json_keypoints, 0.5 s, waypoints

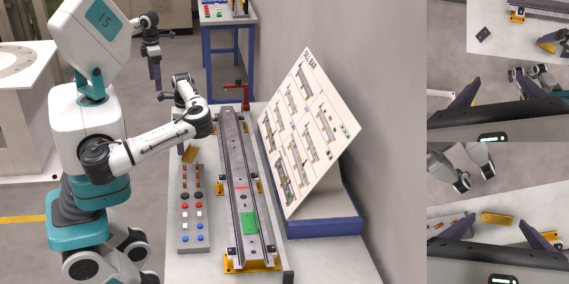R 388 99 57, 0 0 -100, 57 82 0, 128. L 339 353 213, 0 0 -100, 0 -100 0, 102. Base. Camera 43 -1280 982, 26 79 -55, 94 -33 -3
{"right": {"points": [388.1, 99.0, 177.4, 346.1, 37.8, 57.6, 430.7, 159.2, 57.3]}, "left": {"points": [339.1, 353.4, 332.9, 339.0, 291.9, 213.0, 339.5, 414.4, 212.8]}, "base": [0.0, 0.0, 0.000]}

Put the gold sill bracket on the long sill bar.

{"right": {"points": [389.6, 98.1, 135.4, 347.6, 37.4, 15.3, 431.5, 159.3, 15.5]}, "base": [0.1, 0.0, 0.000]}
